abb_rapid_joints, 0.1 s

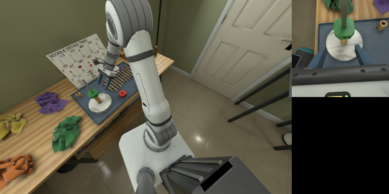R joints -4 25 110 44 68 47, 497 172 171, -24 63 -74, 93 37 0, 69. Torso joints 505. Base. Camera -15 117 673, 48 -26 -84, -47 -88 0
MoveAbsJ [-3.7,25.2,109.8,43.9,67.7,46.6], vmax, fine, tool0;
g_MoveTo 68.7;
Set_torso [505.0];
Set_base [0.0,0.0,0.0];

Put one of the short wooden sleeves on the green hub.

MoveAbsJ [4.4,27.8,108.3,40.2,71.3,40.9], vmax, fine, tool0;
Set_base [0.1,0.0,0.0];
